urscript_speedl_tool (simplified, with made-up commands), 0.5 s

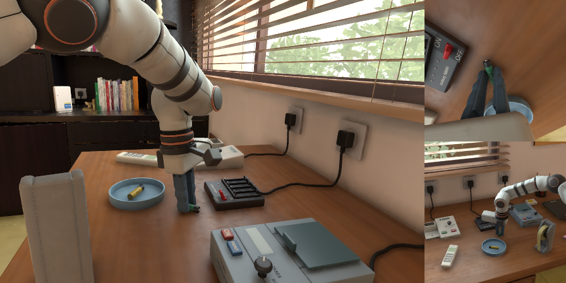R -45 268 476, 12 99 -5, -41 0 -91, 17. Camera 283, 1 27 96, 100 -4 0

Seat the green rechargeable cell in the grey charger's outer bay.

speedl(in_tool([0.006, 0.002, -0.004, 0.00, 0.60, 0.00]), a=5)
rq_move(209)
